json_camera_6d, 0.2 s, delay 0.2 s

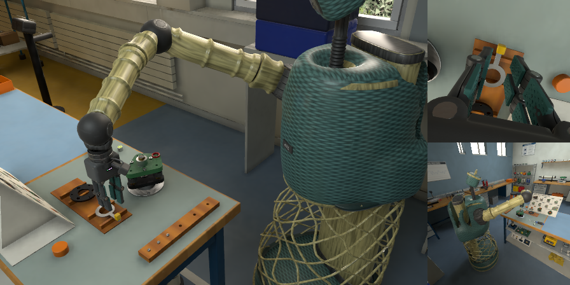R -296 161 1111, 3 85 53, -65 42 -64, 29. Base. Camera 805, -3 -85 -53
{"arm": {"position": [-0.296, 0.161, 1.111], "rotation": [0.761, 0.325, -0.562, -0.649, 0.418, -0.636], "gripper": 0.029}, "base": [0.000, 0.000, 0.000]}

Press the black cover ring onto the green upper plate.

{"arm": {"position": [-0.294, 0.186, 1.126], "rotation": [0.760, 0.325, -0.563, -0.649, 0.417, -0.636], "gripper": 0.029}, "base": [0.000, 0.000, 0.000]}
